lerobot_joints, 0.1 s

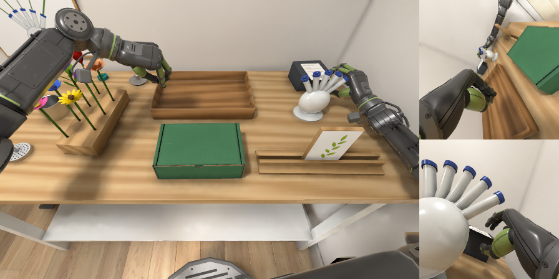R joints 29 60 -28 52 15 34 59, 615 -572 880, 88 16 -46, 47 -7 88, 42, tips 15 19 124, 24 75 126, 6 76 125, -10 40 66, -21 39 60. L joints 82 21 -63 60 112 -70 -77, 606 18 962, 29 -31 -91, 25 94 -24, 0, tips 14 -43 122, 24 -49 125, 5 -50 125, -10 -41 61, -22 -40 54. Torso joints 322. Base. Camera 98 -18 1286, 63 -13 -77, -20 -98 0
{"right_j1.pos": 29.2, "right_j2.pos": 60.4, "right_j3.pos": -27.8, "right_j4.pos": 52.0, "right_j5.pos": 14.7, "right_j6.pos": 34.0, "right_j7.pos": 59.2, "right_grip.pos": 44, "right_thumb_x.pos": 14.9, "right_thumb_y.pos": 18.6, "right_thumb_z.pos": 124.0, "right_index_x.pos": 24.1, "right_index_y.pos": 75.5, "right_index_z.pos": 125.6, "right_middle_x.pos": 6.5, "right_middle_y.pos": 75.6, "right_middle_z.pos": 125.0, "right_ring_x.pos": -9.6, "right_ring_y.pos": 40.4, "right_ring_z.pos": 65.6, "right_little_x.pos": -21.4, "right_little_y.pos": 39.2, "right_little_z.pos": 59.7, "left_j1.pos": 81.7, "left_j2.pos": 21.2, "left_j3.pos": -63.2, "left_j4.pos": 59.6, "left_j5.pos": 112.5, "left_j6.pos": -70.0, "left_j7.pos": -77.3, "left_grip.pos": 0, "left_thumb_x.pos": 14.2, "left_thumb_y.pos": -43.1, "left_thumb_z.pos": 121.6, "left_index_x.pos": 24.3, "left_index_y.pos": -48.9, "left_index_z.pos": 125.3, "left_middle_x.pos": 4.8, "left_middle_y.pos": -50.1, "left_middle_z.pos": 125.4, "left_ring_x.pos": -10.0, "left_ring_y.pos": -40.9, "left_ring_z.pos": 60.6, "left_little_x.pos": -21.8, "left_little_y.pos": -40.2, "left_little_z.pos": 54.4, "t1.pos": 322.1, "forward.pos": 0.0, "left.pos": 0.0, "turn_left.pos": 0.0}

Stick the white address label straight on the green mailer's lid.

{"right_j1.pos": 30.1, "right_j2.pos": 60.0, "right_j3.pos": -28.4, "right_j4.pos": 51.0, "right_j5.pos": 14.2, "right_j6.pos": 34.3, "right_j7.pos": 59.5, "right_grip.pos": 37, "right_thumb_x.pos": 14.8, "right_thumb_y.pos": 23.6, "right_thumb_z.pos": 124.0, "right_index_x.pos": 24.1, "right_index_y.pos": 69.5, "right_index_z.pos": 125.6, "right_middle_x.pos": 6.5, "right_middle_y.pos": 71.6, "right_middle_z.pos": 125.0, "right_ring_x.pos": -9.6, "right_ring_y.pos": 40.4, "right_ring_z.pos": 65.2, "right_little_x.pos": -21.2, "right_little_y.pos": 39.2, "right_little_z.pos": 59.5, "left_j1.pos": 81.7, "left_j2.pos": 21.2, "left_j3.pos": -63.2, "left_j4.pos": 59.5, "left_j5.pos": 112.5, "left_j6.pos": -70.0, "left_j7.pos": -77.3, "left_grip.pos": 0, "left_thumb_x.pos": 14.3, "left_thumb_y.pos": -43.9, "left_thumb_z.pos": 121.2, "left_index_x.pos": 24.7, "left_index_y.pos": -50.8, "left_index_z.pos": 125.6, "left_middle_x.pos": 4.8, "left_middle_y.pos": -50.5, "left_middle_z.pos": 125.6, "left_ring_x.pos": -10.0, "left_ring_y.pos": -40.8, "left_ring_z.pos": 60.7, "left_little_x.pos": -21.3, "left_little_y.pos": -40.3, "left_little_z.pos": 54.2, "t1.pos": 322.1, "forward.pos": -0.1, "left.pos": 0.2, "turn_left.pos": 0.0}
